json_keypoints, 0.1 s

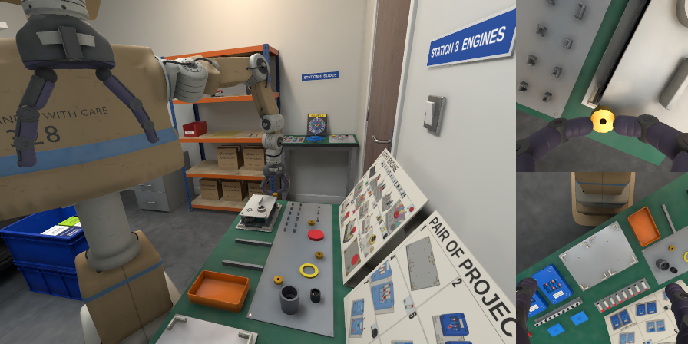R 284 10 1228, 0 0 -100, 0 100 0, 126, tips 0 -74 146, 0 74 147. L 14 607 847, -1 0 -100, -49 -87 0, 17, tips 0 18 130, 0 -16 131. Base. Camera 674 -28 1287, -72 60 -34, 66 75 -7
{"right": {"points": [284.3, 10.6, 1348.3, 284.1, -62.8, 1228.5, 284.0, 83.3, 1228.1], "thumb": [0.0, -74.4, 146.1], "index": [0.0, 73.6, 146.7]}, "left": {"points": [14.7, 607.0, 966.5, 4.9, 591.3, 846.5, 23.1, 623.6, 846.5], "thumb": [0.0, 18.0, 129.9], "index": [0.0, -15.7, 130.5]}, "base": [0.0, 0.0, 0.000]}

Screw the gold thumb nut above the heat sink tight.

{"right": {"points": [284.2, 10.2, 1348.3, 284.1, -63.1, 1228.5, 284.1, 83.0, 1228.1]}, "left": {"points": [14.5, 607.0, 967.0, 4.3, 600.7, 847.1, 23.1, 612.4, 846.9], "thumb": [0.0, 3.0, 122.0], "index": [0.0, 6.3, 117.5]}, "base": [-0.1, 0.0, 0.000]}
